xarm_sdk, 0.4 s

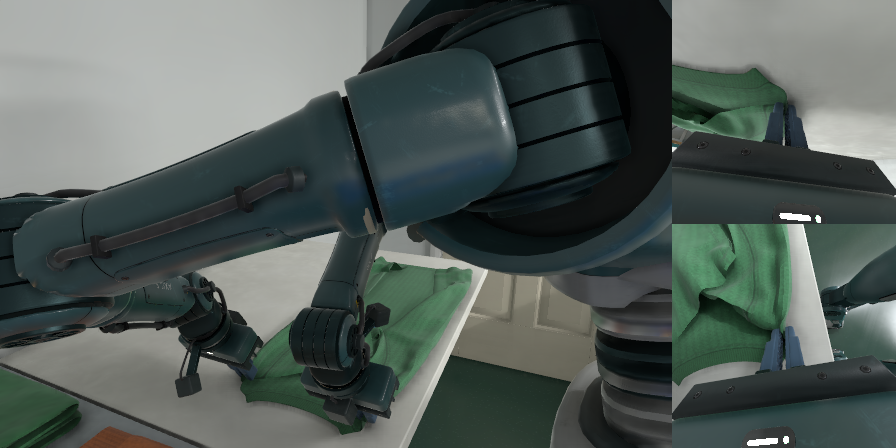R 276 29 818, 11 -56 -82, -98 -20 1, 6. L 489 62 818, 11 -55 -83, 98 20 0, 5. Base. Camera -26 483 1226, 59 -77 -24, -79 -61 -1
right.set_servo_cartesian([275.5, 29.4, 817.6, 179.6, -34.7, -78.3])
right.set_gripper_position(48)
left.set_servo_cartesian([489.0, 61.6, 817.5, -179.7, 34.2, 101.6])
left.set_gripper_position(39)
base.move(0.0, 0.0, 0.0)

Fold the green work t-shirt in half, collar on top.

right.set_servo_cartesian([276.7, 28.9, 817.6, 179.4, -34.5, -78.3])
right.set_gripper_position(53)
left.set_servo_cartesian([488.2, 61.6, 817.6, -179.5, 33.8, 101.7])
left.set_gripper_position(53)
base.move(0.0, -0.2, 0.0)
